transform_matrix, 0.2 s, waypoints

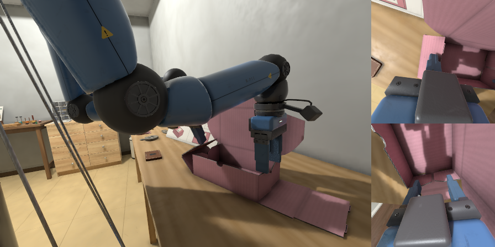R 529 -164 78, 2 0 -100, 96 29 2, 67. L 460 54 101, 42 13 -90, 30 -95 0, 0. Base. Camera 178 -442 264, 40 90 -18, 90 -42 -7
right matrix: -0.289 0.957 0.017 0.529 0.957 0.289 0.000 -0.164 -0.005 0.016 -1.000 0.078; gripper: 0.067
left matrix: 0.854 0.303 0.423 0.460 0.272 -0.953 0.133 0.054 0.444 0.001 -0.896 0.101; gripper: 0.000
base: 0.000 0.000 0.000

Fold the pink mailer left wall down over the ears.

right matrix: -0.290 0.957 0.002 0.528 0.957 0.290 0.002 -0.165 0.001 0.003 -1.000 0.067; gripper: 0.068
left matrix: 0.822 0.300 0.484 0.464 0.258 -0.954 0.152 0.041 0.507 0.000 -0.862 0.103; gripper: 0.040
